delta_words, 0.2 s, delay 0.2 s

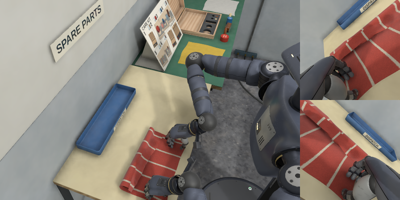R 121 1000 658, -1 100 0, -95 -1 30, 29, tips 15 24 124, 21 67 125, 4 69 125, -13 68 122, -28 69 109. L 38 1000 447, -1 100 1, 92 1 -40, 29, tips 14 -23 125, 21 -68 125, 4 -68 126, -12 -68 122, -28 -70 109. Base. Camera 1015, 0 73 69, 100 0 0

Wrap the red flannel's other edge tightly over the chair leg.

R left 9 down 3 away 3 close 12t501506500i500493500m500493500r500493500l500493500 L left 10 down 4 away 2 tipaway 0 close 15t501492500i500507500m500509500r500507500l500507500 B500500500
